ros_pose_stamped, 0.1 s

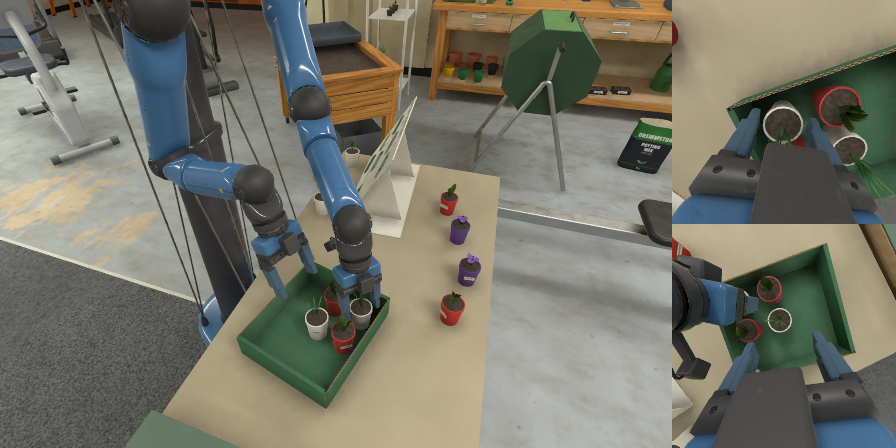R 343 -291 965, 35 -13 -93, -35 -94 0, 78. L 471 -239 863, 13 -12 -98, -67 -74 0, 66. Base. Camera 621 -751 1573, -28 70 -65, 94 35 -3
right_pose: {position: {x: 0.3426, y: -0.2914, z: 0.9651}, orientation: {x: 0.966, y: -0.172, z: 0.189, w: 0.035}}
right_gripper: {position: 0.0783}
left_pose: {position: {x: 0.4706, y: -0.2394, z: 0.8627}, orientation: {x: 0.930, y: -0.357, z: 0.082, w: 0.031}}
left_gripper: {position: 0.0660}
base: {forward: 0.0000, left: 0.0000, turn_left: 0.000}

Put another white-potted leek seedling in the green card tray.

right_pose: {position: {x: 0.3414, y: -0.2639, z: 0.9644}, orientation: {x: 0.975, y: -0.106, z: 0.196, w: 0.015}}
left_pose: {position: {x: 0.4708, y: -0.2390, z: 0.8993}, orientation: {x: 0.930, y: -0.357, z: 0.082, w: 0.031}}
left_gripper: {position: 0.0780}
base: {forward: 0.0000, left: 0.0001, turn_left: 0.000}
